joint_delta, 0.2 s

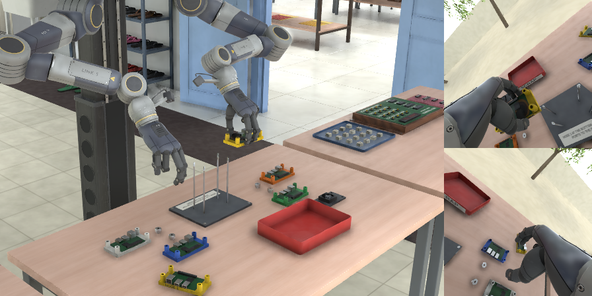R joints 67 77 -117 113 30 -53 70, 455 -229 1001, 0 0 -100, 100 1 0, 63, tips 15 8 125, 24 85 125, 6 86 125, -10 40 66, -21 39 60. L joints 42 60 -109 117 18 -84 85, 412 88 1007, 0 0 -100, -100 -1 0, 50, tips 15 -13 124, 24 -78 125, 6 -78 125, -10 -42 56, -22 -42 51. Torso joints 735. Base. Camera 1619 -1250 1686, -64 67 -37, 72 69 1

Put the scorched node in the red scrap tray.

R500500500500500500500499t500500500i500500500m500500500r500500500l500500500 L612545473507527589447485t501473495i499514498m500513497r500500500l501501501 B500500500
